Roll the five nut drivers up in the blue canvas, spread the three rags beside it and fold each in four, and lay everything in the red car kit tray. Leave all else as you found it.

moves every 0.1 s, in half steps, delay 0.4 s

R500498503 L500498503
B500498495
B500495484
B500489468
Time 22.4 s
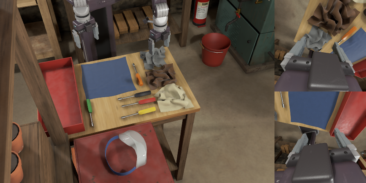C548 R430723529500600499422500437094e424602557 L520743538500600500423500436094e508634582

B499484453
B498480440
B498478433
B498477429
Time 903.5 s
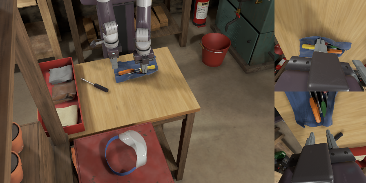C548 R461752519500600501523501403041e449632545 L500759513501600502403502476002e503647555

L507524485504500501500
L506526487
L503522490502500501500
L502516494503500500500
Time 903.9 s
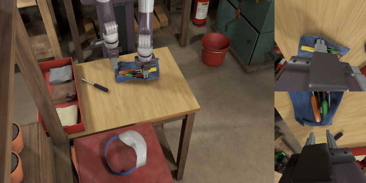C548 R461752519500600501523501403041e449632545 L502762507500600506403502476002e505656553

hold
L502502501
L502498501
hold
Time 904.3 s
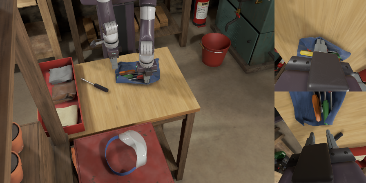C548 R461752519500600501523501403041e449632545 L503768504499600509403502476002e506666552

hold
hold
hold
L500498503500500500510
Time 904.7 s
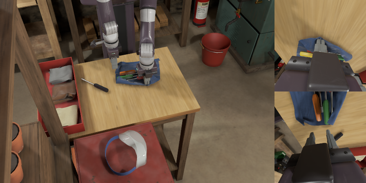C548 R461752519500600501523501403041e449632545 L503769504500599510403502477002e506669552

L500498503500500500508
hold
hold
hold
hold
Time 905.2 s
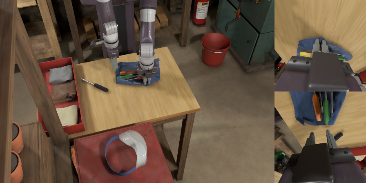C548 R461752519500600501523501403041e449632545 L503769504500599510403502477012e506669552

L500498500500500500510
L500496500
L501488498499500502504
L503474497497500500500
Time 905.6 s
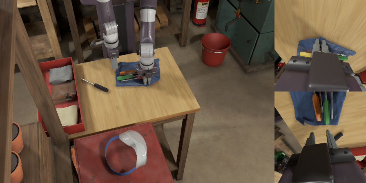C548 R461752519500600501523501403041e449632545 L503769504500599510403502477010e506669552

L501464496496500499504
L501456496496500499500
L501460498496500499500
L503470503496504499500
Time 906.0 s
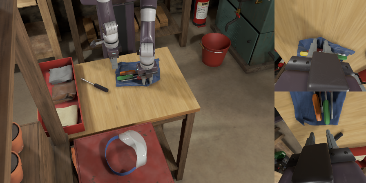C548 R461752519500600501523501403041e449632545 L504768503499600510403502477023e507669552

L505480507496510499500
L506482508497514500500
L509482511497520500503
L512484513497524500500
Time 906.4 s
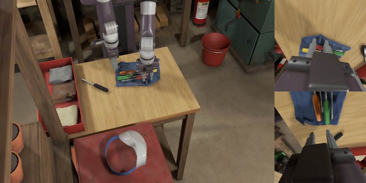C548 R461752519500600501523501403041e449632545 L504760502500600506403502477027e507660552

L513486516497528500503
L513486516496532502500
L514488517496534502500
L514490517497534500500
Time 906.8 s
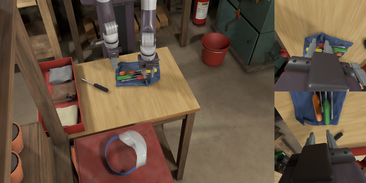C548 R461752519500600501523501403041e449632545 L506756503501600504401501489030e507654553

L514490517500534500500
L514490517500534500500
L513492516499532502503
L510494513497530500500
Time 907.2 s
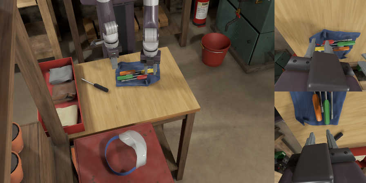C548 R461752519500600501523501403041e449632545 L508754506500600501401500513032e509647554

L508496515498530499500
L508494515501528498500
L508496515501528498505
L507496514500530500500
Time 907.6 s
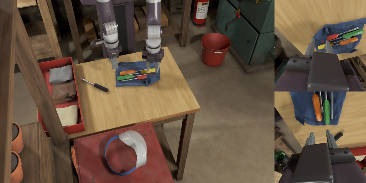C548 R461752519500600501523501403041e449632545 L511753509500600500407500537035e511643555

L507496514500532500503
L508496515500532500500
L507496516500532500503
L506496515500532500500
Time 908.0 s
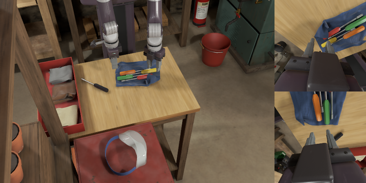C548 R461752519500600501523501403041e449632545 L513752512501600500417501556040e512641556

L506496515500532500503
L506498515500532500500
L507496514500530500500
L506496515500528500500
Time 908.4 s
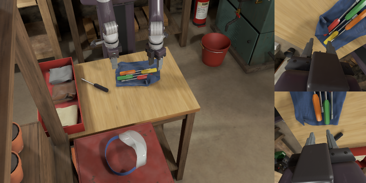C548 R461752519500600501523501403041e449632545 L515752515500600499433501575046e513639557

L504498514500526500505
L504498511500524500500
L504498511500522500503
L502498510500518500500
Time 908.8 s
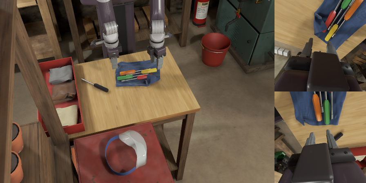C548 R461752519500600501523501403041e449632545 L516751518500600499453500588049e514637558

L502498507500514500503
L502498507500512500500
L500498506500508500500
hold
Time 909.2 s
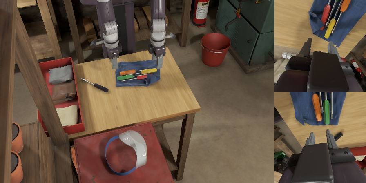C548 R461752519500600501523501403041e449632545 L517751520500600500469500595057e515636558

hold
L492504504500496500487
L483512504500492500474
L475518505500488500500
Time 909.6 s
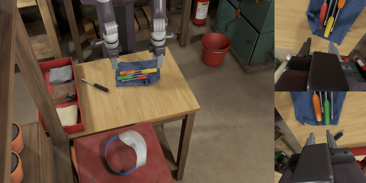C548 R461752519500600501523501403041e449632545 L517751521500600500476500597060e515635558

L472522505500484500487
L471524504498484499500
L472524505498484499488
L474524506500484500500
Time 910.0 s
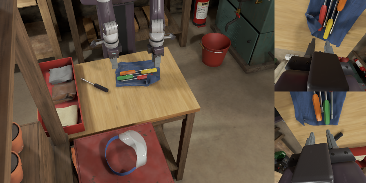C548 R461752519500600501523501403041e449632545 L515753521500600500472500596034e514636558

L478522505500486500500
L483524504500488500500
L487522502499488502500
L490522502499488502500
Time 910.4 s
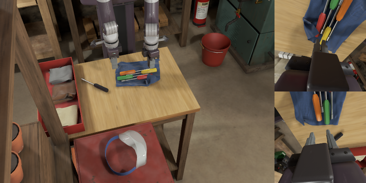C548 R461752519500600501523501403041e449632545 L509759522501600500461500592007e509640557

L490520502500490500492
L492516501500492500500
L494512500500494500500
L500504497
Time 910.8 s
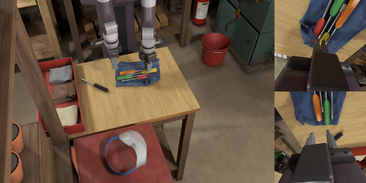C548 R461752519500600501523501403041e449632545 L505764522500600500452500588007e507645556

L504500495
L509498489
L511498483
L512498479
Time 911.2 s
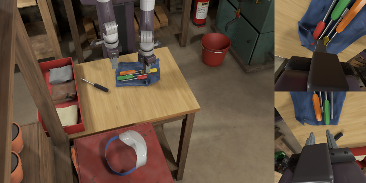C548 R461752519500600501523501403041e449632545 L504768522500600500447500585000e506649555

L514498480
L513500482
L511500483
L513502482497500500500
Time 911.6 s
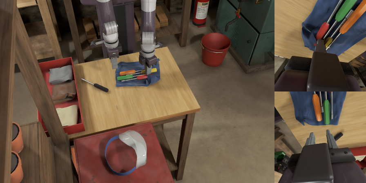C548 R461752519500600501523501403041e449632545 L506768519500600500448500585000e507650554

L514502483
L514504483
L513506482497500497500
L513510482
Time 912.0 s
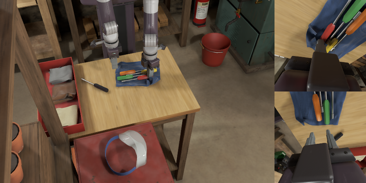C548 R461752519500600501523501403041e449632545 L508768514500600500448500585000e509653554

L513516485496500499500
L500500500500500500510
L500500503500500500505
hold
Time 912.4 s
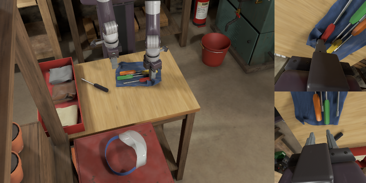C548 R461752519500600501523500403041e449632545 L511768510501600498448502585000e511655553

hold
hold
L499490502
L499480502
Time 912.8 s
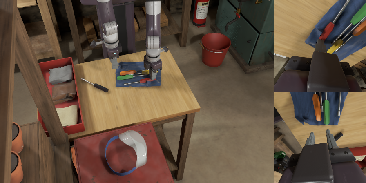C548 R461752519500600501523501403041e449632545 L511768510500600499448501585000e511655553

L499472502
L500470503500502500515
L503468505500506500500
L507470514501510498519
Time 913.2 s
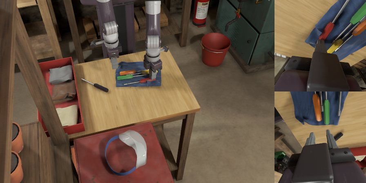C548 R461752519500600501523501403041e449632545 L511767510501600498448502585000e511655553

L510468519501518498500
L513470524502524501515
L515470529502526501500
L515474529503526500515
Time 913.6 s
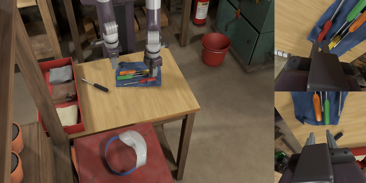C548 R461752519500600501523501403041e449632545 L512761511501600498450502587028e511649554

L512480523503524500500
L509486518503518500500
L505492512
L502496507500502500500
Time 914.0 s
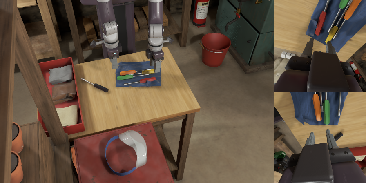C548 R461752519500600501523501403041e449632545 L515754516500600499466501594058e513641556

hold
L499498502
R500500503500500500496 L499498502500500500495
R506504502 L496504505
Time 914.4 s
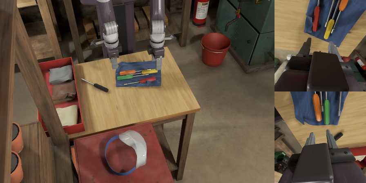C548 R461752519500600501523501403041e449632545 L516752519500600500476500597060e514637558

R510512503500502500497 L492510509500502500494
R516518506 L490516512
R520522507500502500497 L488518514500502500495
R523526507 L486522517500502500500
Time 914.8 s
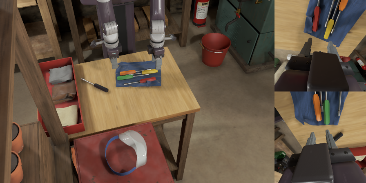C548 R461753519500600501523501403037e449632545 L516752519500600500476500597055e514637558

R523528507498504499497 L485524518500502500495
R523526507 L484522516500502500500
R520522507500502500500 L487518515500502500495
R516518506500502500500 L490514512
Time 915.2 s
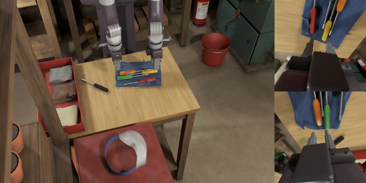C548 R465757520500600501522501402031e452635545 L514756521500600500478500598044e513639557

R513512503 L492510509500502500500
L495504506
R500500503500502500497
hold
